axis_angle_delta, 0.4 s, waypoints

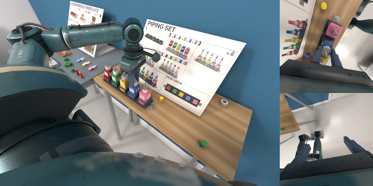R 288 -326 242, 0 0 -100, 0 -100 0, 110. L 376 342 92, -1 1 -100, -98 -18 1, 28. Base. Camera 90 54 435, 52 47 -72, 67 -75 0

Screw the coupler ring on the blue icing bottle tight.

right position: 0.0 0.0 0.0; rotation: 0.02 0.90 -0.44 0.2
left position: -0.1 0.1 0.1; rotation: -0.01 0.01 -1.00 53.9; gripper: 2.3
base: 0.0 0.0 0.0
